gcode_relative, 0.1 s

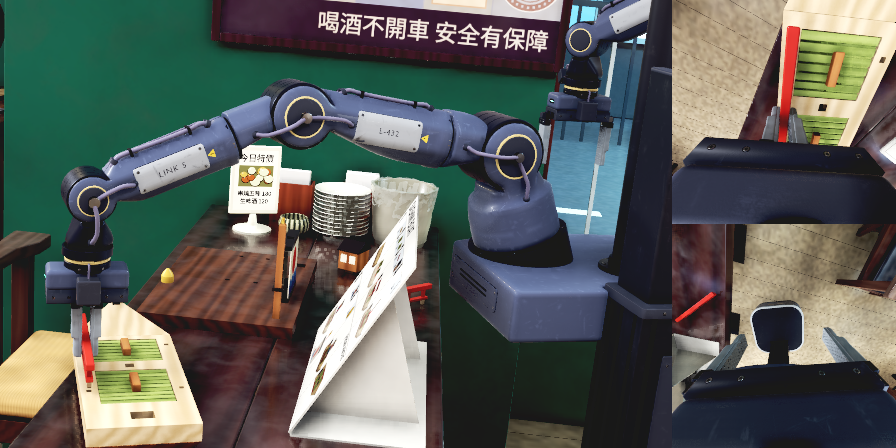R 367 -84 1059, 0 0 -100, 0 -100 0, 110. L -2 823 838, 0 0 -100, 3 -100 0, 11. Base. Camera -1474 885 1433, 93 -26 -26, -25 -97 8

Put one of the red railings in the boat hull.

T2 G91 G1 X-0.2 Y-0.3 Z-2.7 A0.0 B0.0 C0.0 S0.0
